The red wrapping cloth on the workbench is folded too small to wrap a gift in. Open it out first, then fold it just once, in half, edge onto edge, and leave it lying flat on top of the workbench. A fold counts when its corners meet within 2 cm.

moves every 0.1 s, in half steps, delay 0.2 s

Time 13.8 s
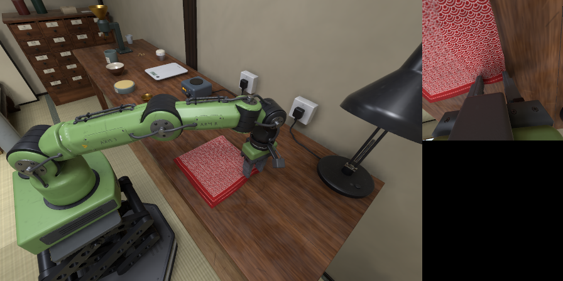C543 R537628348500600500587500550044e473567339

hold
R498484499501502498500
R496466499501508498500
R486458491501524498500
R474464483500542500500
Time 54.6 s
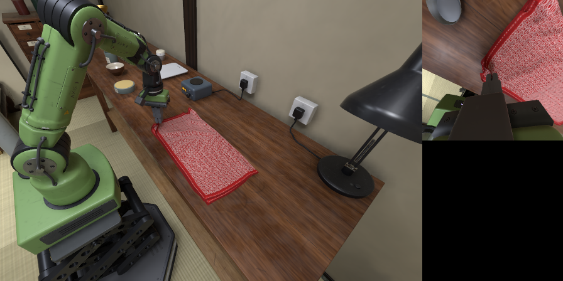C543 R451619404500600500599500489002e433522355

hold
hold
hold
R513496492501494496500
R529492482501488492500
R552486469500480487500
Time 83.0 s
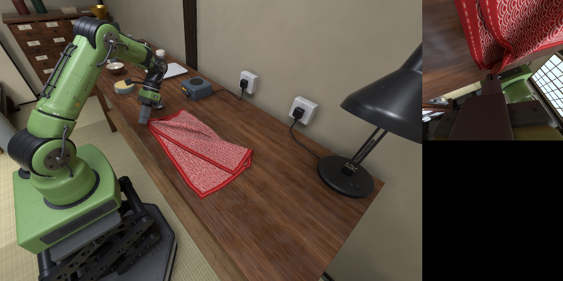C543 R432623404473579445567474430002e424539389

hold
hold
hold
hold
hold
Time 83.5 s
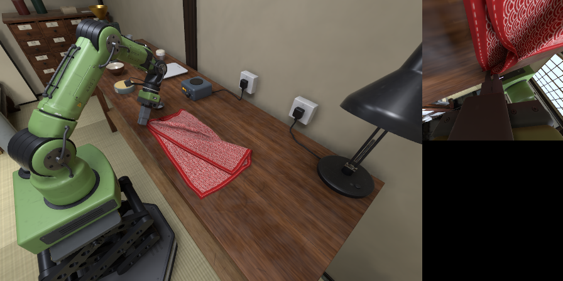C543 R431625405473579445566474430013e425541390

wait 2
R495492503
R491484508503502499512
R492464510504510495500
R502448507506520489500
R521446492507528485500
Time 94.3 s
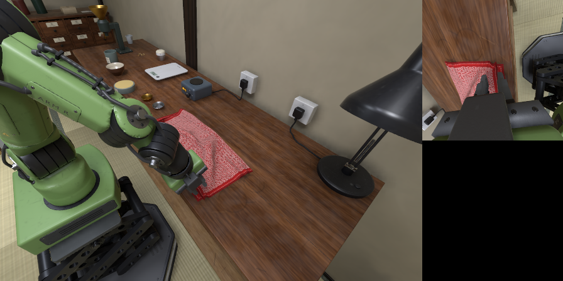C543 R493616327528594521426535442030e429519313

R453474586492494510500
R448480592493494508500
R448480592494496506500
R449480591496496507500
R451480591496494507500
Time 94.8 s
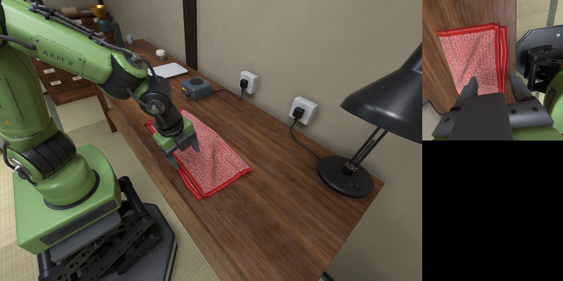C543 R482608348519597514427523436070e420513326

R450482593495494509500
R449480591493494508500
R449480591494494506500
R449480591496494507500e516504520
R451480591496496507500
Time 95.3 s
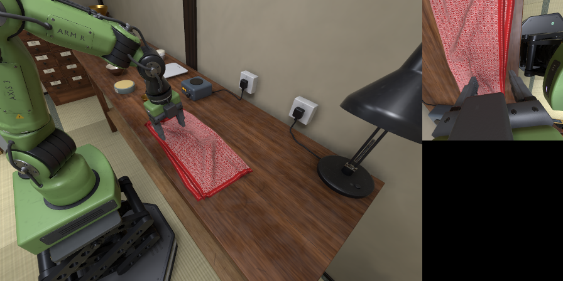C543 R468603373511599509429514431070e416512335

R451480591496496507500
R449482591493494508500
R449480591493494508500
R452480589496494507500
R454482582496496505500
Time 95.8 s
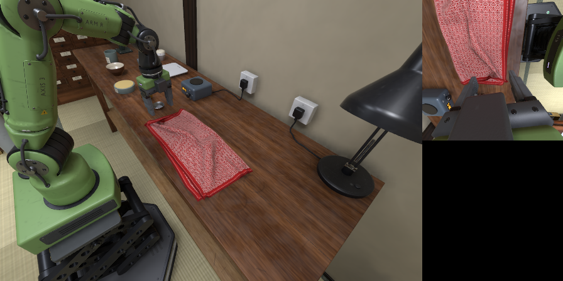C543 R455598398504600503432505427070e422514343

R463486561496496505500
R475490542497496503500
R489494520
R496496505
hold
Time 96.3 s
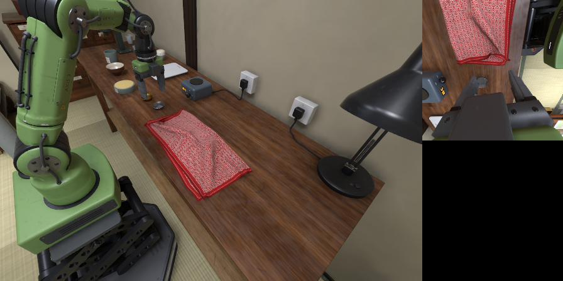C543 R446595415500600500434500425070e425519358

hold
hold
hold
R501496496
R502496494
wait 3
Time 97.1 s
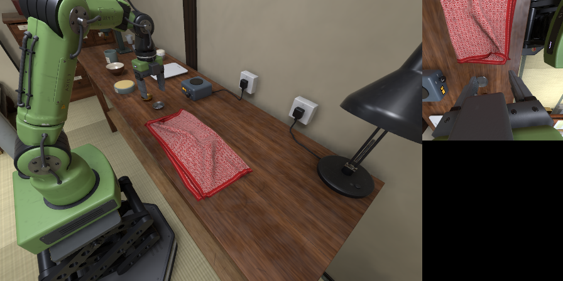C543 R446595415500600500434500425070e425519359

R505520504500508500476
R511544510500516500500
R520572517503526499500
R522590522503532499500
R521594520503530499500
R516586514501522498500
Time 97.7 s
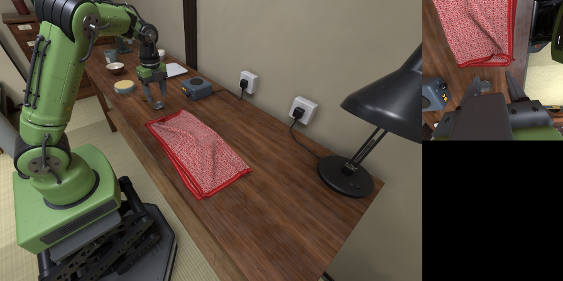C543 R448604418500600500426500432049e430523362

R511570504501512498500
R505556497
R502536494
R501518496502500501500
R501506498
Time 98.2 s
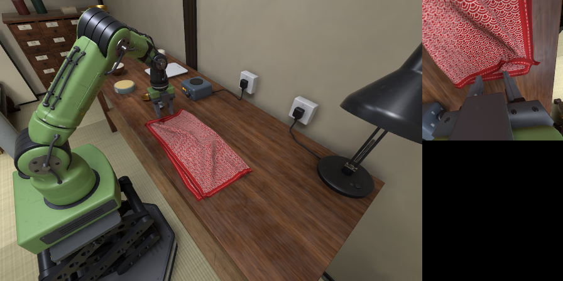C543 R452626421501600500416501446046e439533370

hold
hold
R501502498500500500509
hold
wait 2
R501500498
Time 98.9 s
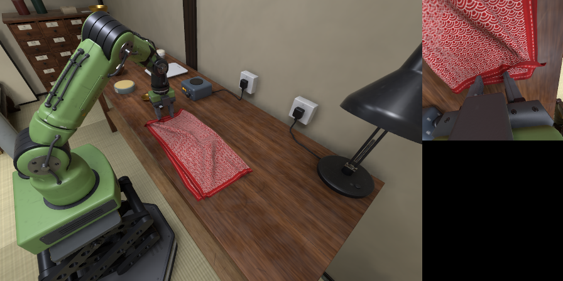C543 R452628421501600501416501446046e441534370

hold
R501500498501498498511
R504502501500496500500
R505502504500494500511
R509502505500494500500
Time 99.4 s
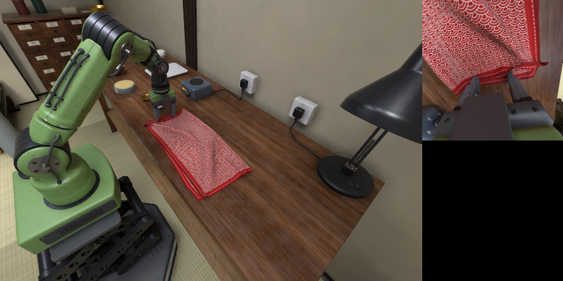C543 R453628421501600501416501446066e441534370

R508502507500492500511
R510500509501492498500
R508500507500492500500
R510500508500492500500
R506500506
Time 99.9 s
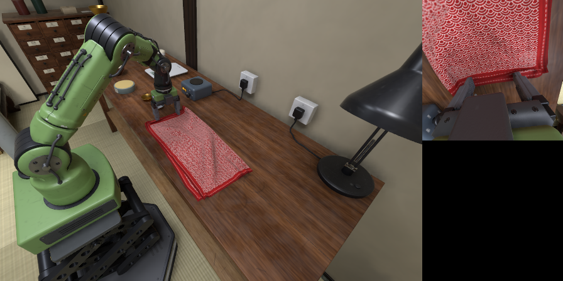C543 R455628423500600500419500441088e441536372

R503500503501496498500
hold
hold
hold
hold
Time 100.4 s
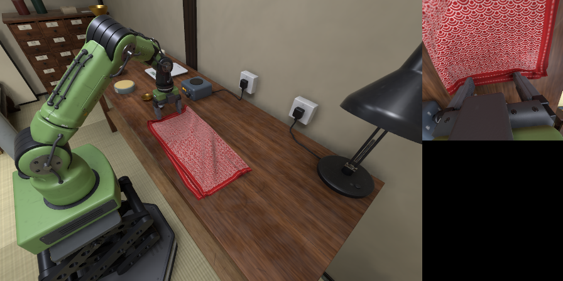C543 R456628425501600500422501437088e440536374

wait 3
R501490498
R499478497
R492462493
R482452484
R466456468
R447464455499500502500
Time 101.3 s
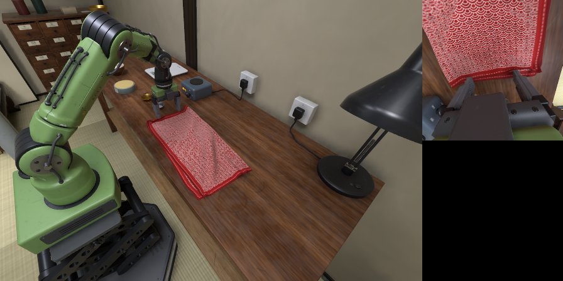C543 R455623424501600500422501437088e439534372

R437468448
R435470447e477464448
R447478457e482472460
R466486470
R482492486499500502500
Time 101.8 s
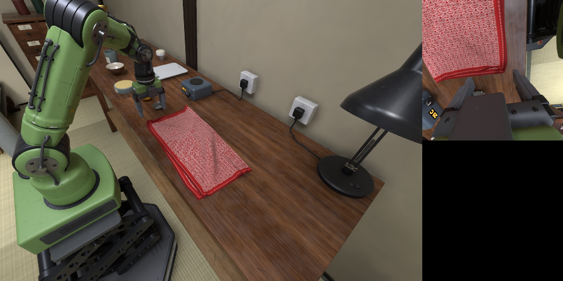C543 R441614412501600500422501437088e432524360

R494496494
hold
hold
R504506493500500500460
R513516487500500500460
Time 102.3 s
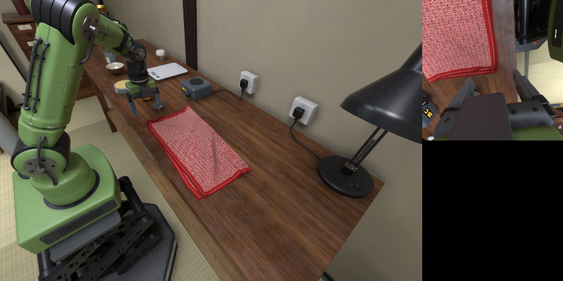C543 R437613410500600500422500437088e430521357

R519526481500502500460
R522532478
R524536478502502501460
R523536480502502501460
R518530485500502500466
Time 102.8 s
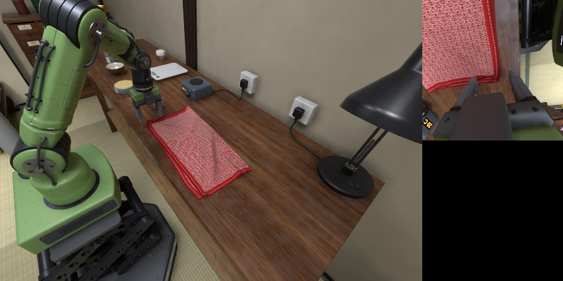C543 R442620406500600500421500438064e433523356

R508524490
R501518496
R498512499
R497506503
R494500504
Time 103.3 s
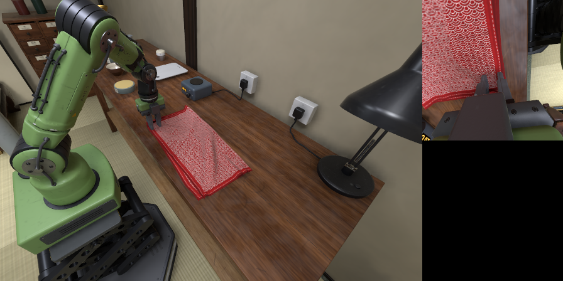C543 R445627404500600500421500439023e438526357

R491498508
R491498510
R490494511
R487494513
R484494516
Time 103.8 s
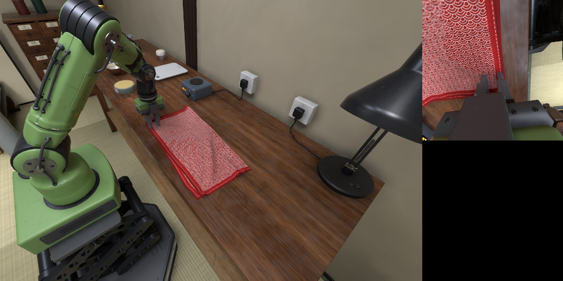C543 R443628406500600500421500439023e438527359

R483498520
R486502516
R488504511
hold
R498498499
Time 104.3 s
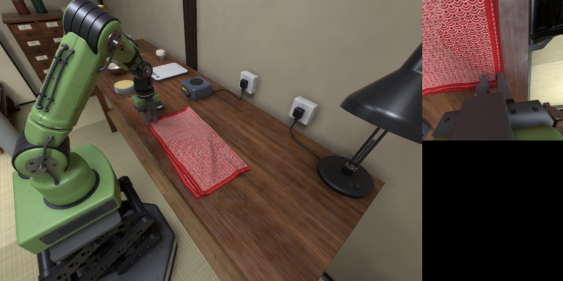C543 R439628411500600500421500439023e437528363

R501488498
R499472497
R499452497
R501440498500500500540
R501440498500500500540
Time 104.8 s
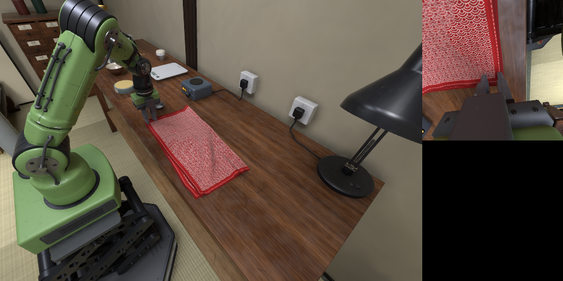C543 R439624411500600500421500439023e436527363

R499450497500500500540
R499470497500500500539
hold
hold
hold
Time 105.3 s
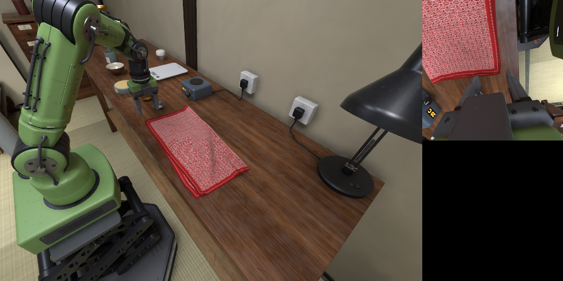C543 R438613411500600500421500439063e430521358

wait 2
R510500482500500500463
R523500463
R541500440
R554502421e504488444
R559504410e503488440
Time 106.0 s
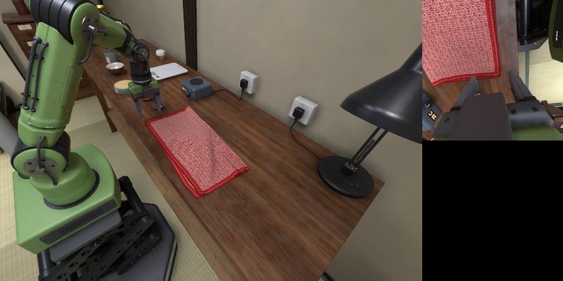C543 R441613408500600500421500439070e430521356

R560504406
R560502406
R560504408
R560504406
R560504406
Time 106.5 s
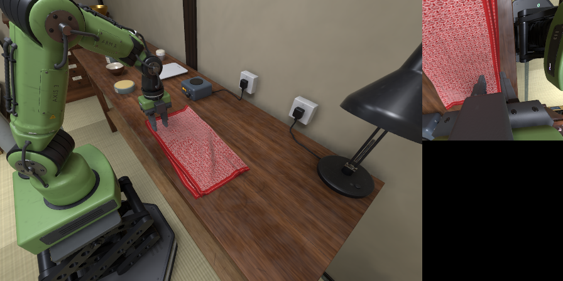C543 R456614385500600500421500439033e430517341

R562502407
R562502407
R560504406
R560504408e523512463
R560504408e527516463
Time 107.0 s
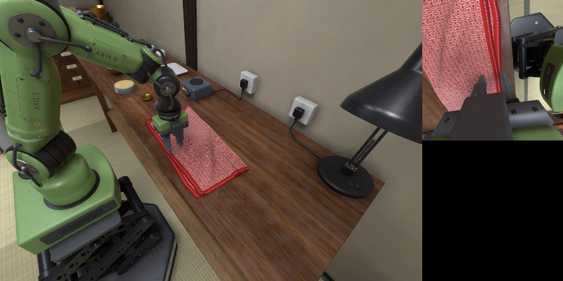C543 R473616361499600500421500439033e431517332

R560504408
R559504410
R555502415
R543502432
R528502454
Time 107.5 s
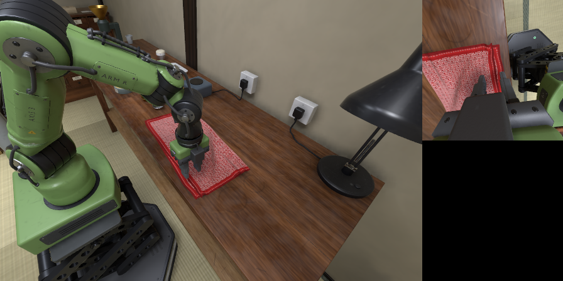C543 R489617337499600500421499439033e438522323

R512500477
R503498492
hold
hold
hold
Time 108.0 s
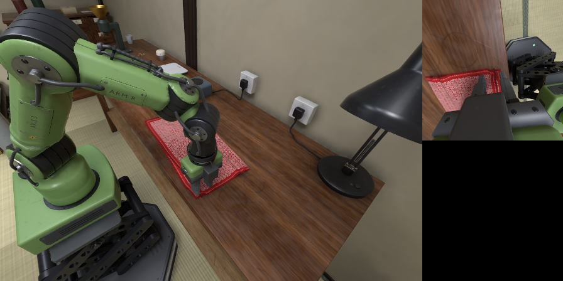C543 R496618326499600500421500439033e442525319

hold
R497496503
hold
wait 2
R492508504501500498491
R485520506
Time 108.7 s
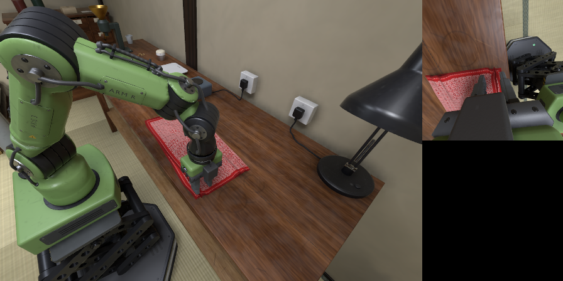C543 R496618327500600500421500439033e442525320

R480528508503500497500
R480530508
R485528506
R493524502
R496518499
